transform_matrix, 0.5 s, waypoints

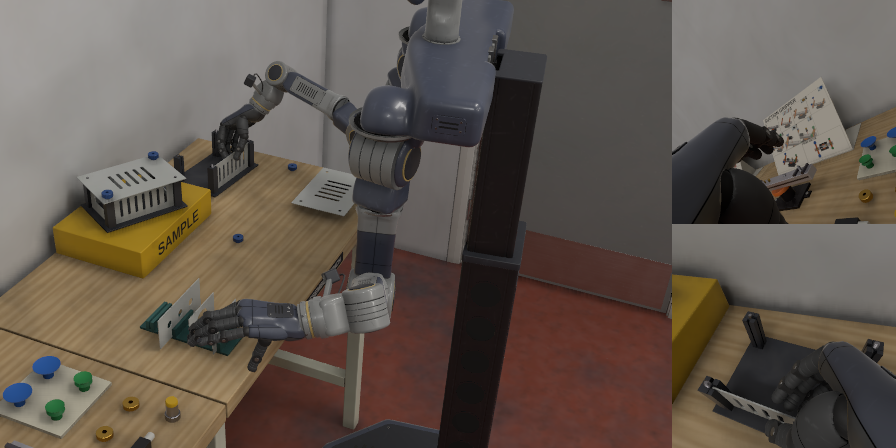R 579 -349 933, -7 61 -79, 96 -18 -23, 15, tips 15 31 125, 21 61 125, 4 62 125, -12 62 122, -28 65 109. L 262 518 1077, 61 21 -77, -72 -26 -64, 96, tips 15 12 123, 21 -106 124, 4 -106 125, -13 -107 122, -28 -104 102. Base. Camera -155 1536 2009, 20 -82 -54, -97 -25 4
right matrix: 0.278 0.958 -0.072 0.579 0.769 -0.177 0.614 -0.349 0.575 -0.226 -0.786 0.933; gripper: 0.015; thumb: 0.015 0.031 0.125; index: 0.021 0.061 0.125; middle: 0.004 0.062 0.125; ring: -0.012 0.062 0.122; little: -0.028 0.065 0.109
left matrix: 0.335 -0.722 0.606 0.262 -0.942 -0.258 0.214 0.518 0.002 -0.643 -0.766 1.077; gripper: 0.096; thumb: 0.015 0.012 0.123; index: 0.021 -0.106 0.124; middle: 0.004 -0.106 0.125; ring: -0.013 -0.107 0.122; little: -0.028 -0.104 0.102
base: 0.000 0.000 0.000

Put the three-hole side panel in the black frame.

right matrix: 0.266 0.961 -0.070 0.559 0.774 -0.170 0.610 -0.307 0.574 -0.217 -0.789 0.992; thumb: 0.015 0.032 0.124; index: 0.021 0.062 0.125; ring: -0.013 0.063 0.121; little: -0.027 0.065 0.109
left matrix: 0.335 -0.721 0.606 0.262 -0.942 -0.259 0.214 0.518 0.003 -0.643 -0.766 1.077
